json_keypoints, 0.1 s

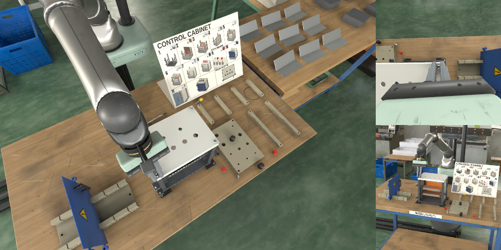R 792 -84 240, 38 3 -93, 7 -100 0, 9. Base. Camera 935 -81 750, -40 26 -88, 52 86 2
{"arm": {"points": [746.9, -87.6, 350.8, 791.2, -69.9, 239.8, 793.3, -98.8, 239.8]}, "base": [0.0, 0.0, 0.000]}

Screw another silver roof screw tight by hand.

{"arm": {"points": [748.0, -74.4, 350.2, 793.8, -75.0, 238.9, 789.0, -94.4, 238.8]}}
